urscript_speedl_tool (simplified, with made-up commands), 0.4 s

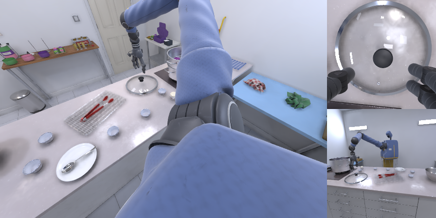R -209 492 920, 2 100 0, -66 2 75, 88, tips 0 -57 177, 15 54 178, -15 54 178. Base. Head -62 48. Camera 664, 0 75 66, 100 0 0

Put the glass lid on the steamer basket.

speedl(in_tool([0.018, 0.010, 0.134, -0.01, -0.01, 0.02]), a=5)
rq_move(107)
set_thumb([0.000, 0.000, 0.000])
set_index([0.000, 0.000, 0.000])
set_middle([0.000, 0.000, 0.000])
set_base([0.000, 0.000, 0.000])
set_head([0.00, 0.00])
